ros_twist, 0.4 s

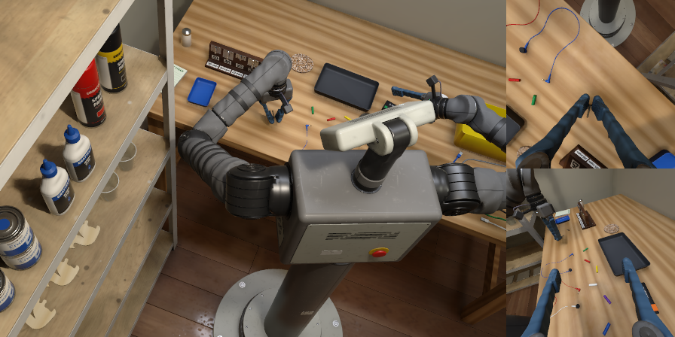R 474 -249 168, 47 69 -55, 82 -57 -2, 124. L 504 91 51, -3 -12 -99, -14 98 -12, 7. Camera -526 396 1495, 50 -13 -86, -7 -99 11

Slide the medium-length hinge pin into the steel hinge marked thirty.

right_twist: {linear: {x: 0.000, y: 0.000, z: 0.000}, angular: {x: 0.00, y: 0.00, z: 0.00}}
right_gripper: {position: 0.124}
left_twist: {linear: {x: 0.065, y: 0.047, z: 0.036}, angular: {x: -0.12, y: -0.47, z: -1.21}}
left_gripper: {position: 0.008}
